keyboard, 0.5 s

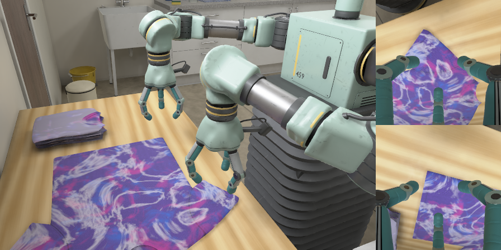R -79 393 790, 0 100 0, 11 0 -99, 71, tips 0 -44 146, 38 22 147, -38 22 147. L 64 408 504, 1 100 0, 55 0 -84, 69, tips 0 43 147, 37 -21 147, -37 -21 147. Base. Camera 509, 0 49 87, 100 0 0

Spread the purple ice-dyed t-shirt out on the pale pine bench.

L> a43 f30 s56 e7 x8 thumb 0 -3 0 index -3 1 0 middle 3 1 0
